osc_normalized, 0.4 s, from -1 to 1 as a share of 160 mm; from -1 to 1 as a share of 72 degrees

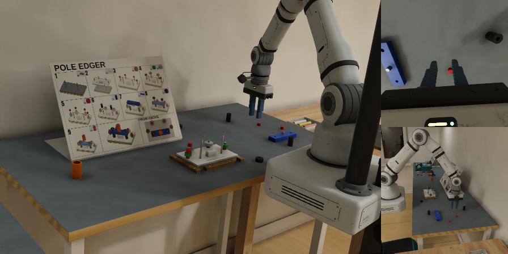R 530 -232 58, -1 -1 -100, 100 -10 0, 28. Base. Camera -563 1262 614, 65 -68 -33, -70 -71 8

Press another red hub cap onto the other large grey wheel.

[0.041, -0.229, -0.080, 0.007, -0.004, 0.000, 0.50, 0.000, 0.000, 0.000]
